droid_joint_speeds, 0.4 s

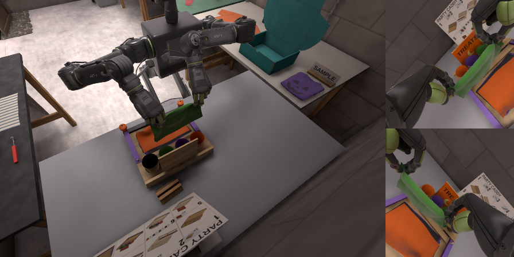R joints 108 72 -80 108 89 -76 20, 478 -318 192, 7 0 -100, 95 30 7, 0, tips 16 43 122, 23 56 125, 6 57 124, -10 43 56, -22 42 51. L joints 112 -1 -84 86 72 -87 73, 468 -137 192, 6 0 -100, -97 24 -6, 0, tips 16 -43 122, 23 -56 124, 6 -56 124, -10 -43 56, -22 -42 51. Torso joints 239. Base. Camera 874 -416 725, -47 30 -83, 53 85 1

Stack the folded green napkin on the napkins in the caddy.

[-0.08, 0.05, -0.01, -0.35, 0.07, 0.09, -0.42, 1.00, 0.000, 0.000, 0.000, 0.000, 0.000, 0.000, 0.000, 0.000, 0.000, 0.000, 0.000, 0.000, 0.000, 0.000, 0.000, 0.03, -0.37, -0.14, -0.58, 0.05, 0.20, -0.15, 1.00, 0.000, 0.000, 0.000, 0.000, 0.000, 0.000, 0.000, 0.000, 0.000, 0.000, 0.000, 0.000, 0.000, 0.000, 0.000, -0.004, 0.000, 0.000, 0.000]
